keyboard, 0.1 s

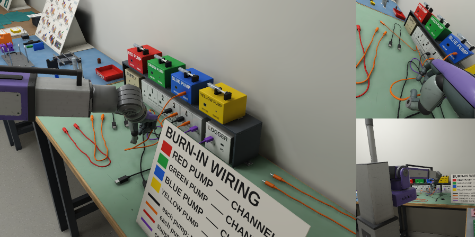R -132 638 953, -6 100 2, 27 0 96, 9, tips 18 28 104, 18 67 105, 7 36 86, -8 32 78, -18 32 70. Base. Camera 1530, 0 51 86, 100 1 0

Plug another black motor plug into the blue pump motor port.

> a3 f5 s4 q4
